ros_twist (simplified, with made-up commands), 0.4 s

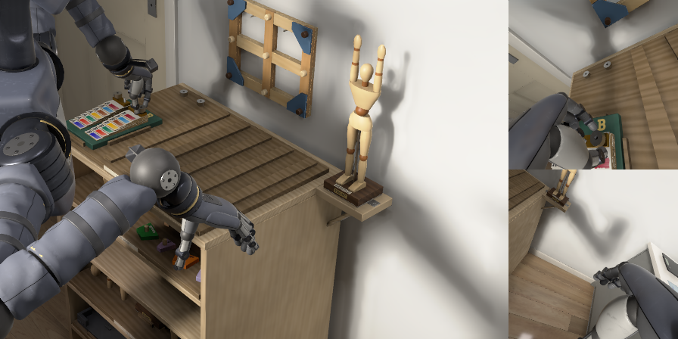R 341 -360 257, 0 0 -100, 94 34 0, 96, tips 15 -12 123, 21 106 124, 4 106 125, -13 107 122, -28 104 102. L 323 516 77, 0 0 -100, -60 -80 0, 14, tips 15 -26 125, 15 -67 125, 7 -43 72, -10 -41 64, -22 -40 55. Base. Camera 126 -1453 1109, 21 82 -53, 97 -23 4

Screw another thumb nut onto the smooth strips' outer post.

right_twist: {linear: {x: 0.000, y: 0.000, z: 0.000}, angular: {x: 0.00, y: 0.00, z: 0.00}}
right_gripper: {position: 0.096}
right_thumb: {thumb_x: 0.000, thumb_y: 0.000, thumb_z: 0.000}
right_index: {index_x: 0.000, index_y: 0.000, index_z: 0.000}
right_middle: {middle_x: 0.000, middle_y: 0.000, middle_z: 0.000}
right_ring: {ring_x: 0.000, ring_y: 0.000, ring_z: 0.000}
right_little: {little_x: 0.000, little_y: 0.000, little_z: 0.000}
left_twist: {linear: {x: -0.001, y: 0.003, z: -0.003}, angular: {x: 0.00, y: 0.00, z: 0.00}}
left_gripper: {position: 0.015}
left_thumb: {thumb_x: 0.000, thumb_y: 0.000, thumb_z: 0.000}
left_index: {index_x: 0.000, index_y: 0.000, index_z: 0.000}
left_middle: {middle_x: 0.000, middle_y: 0.000, middle_z: 0.002}
left_ring: {ring_x: 0.000, ring_y: 0.000, ring_z: 0.005}
left_little: {little_x: 0.000, little_y: 0.000, little_z: 0.008}
cmd_vel: {linear: {x: 0.000, y: 0.000}, angular: {z: 0.000}}
